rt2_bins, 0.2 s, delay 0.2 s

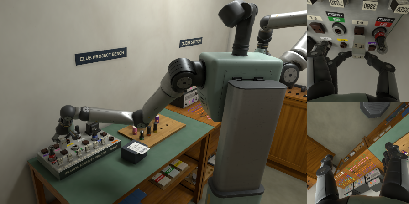R 416 -337 501, 0 0 -100, 0 100 0, 126, tips 0 -75 145, 23 74 147, 0 74 147, -23 74 147. L 292 820 155, 40 30 -87, -65 76 -4, 24, tips 0 23 143, 23 -78 145, 0 -19 145, -23 -84 143. Base. Camera -843 501 845, 91 -14 -38, -14 -99 4

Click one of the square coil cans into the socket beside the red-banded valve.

0 128 128 128 128 128 128 0 128 128 128 128 128 128 128 128 128 128 128 128 128 128 128 128 128 128 236 128 128 128 128 128 128 128 128 128 128 128 128 128 128 128
